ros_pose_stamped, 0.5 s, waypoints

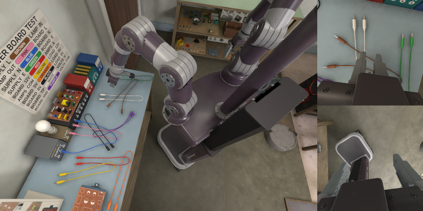R 189 -354 225, 0 0 -100, -35 -94 0, 94. L 460 347 127, 25 25 -93, 69 -72 -1, 20. Base. Camera -104 428 872, 35 -27 -90, -56 -82 4
right_pose: {position: {x: 0.1892, y: -0.3538, z: 0.2254}, orientation: {x: 0.984, y: -0.177, z: -0.001, w: 0.002}}
right_gripper: {position: 0.0940}
left_pose: {position: {x: 0.4595, y: 0.3471, z: 0.1268}, orientation: {x: -0.912, y: -0.367, z: -0.167, w: 0.072}}
left_gripper: {position: 0.0196}
base: {forward: 0.0000, left: 0.0000, turn_left: 0.000}

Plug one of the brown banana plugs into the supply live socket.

right_pose: {position: {x: 0.1892, y: -0.3537, z: 0.2253}, orientation: {x: 0.984, y: -0.177, z: -0.001, w: 0.002}}
left_pose: {position: {x: 0.4230, y: 0.3592, z: 0.1191}, orientation: {x: -0.769, y: -0.604, z: -0.161, w: 0.132}}
left_gripper: {position: 0.0246}
base: {forward: 0.0001, left: -0.0001, turn_left: -0.001}
